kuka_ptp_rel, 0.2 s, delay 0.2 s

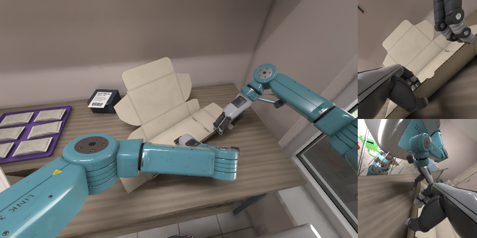R joints 58 48 -48 78 109 -91 -85, 463 -263 106, -5 14 -99, -29 95 14, 41, tips 15 19 124, 21 75 126, 4 75 126. L joints 72 -17 -103 80 27 -113 123, 421 -96 56, 19 10 -98, -87 -44 -22, 28, tips 16 -24 124, 21 -67 125, 4 -67 125. Torso joints 302. Base. Head -11 48. Camera 148 -16 556, 66 -13 -74, -20 -98 0

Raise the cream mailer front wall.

R: GRIP(40.7)
L: GRIP(14.9)
L: SET_thumb({thumb_x -0.9, thumb_y -2.4, thumb_z 0.0})
L: SET_index({index_x 0.0, index_y 3.0, index_z 0.0})
L: SET_middle({middle_x 0.0, middle_y 3.1, middle_z 0.0})
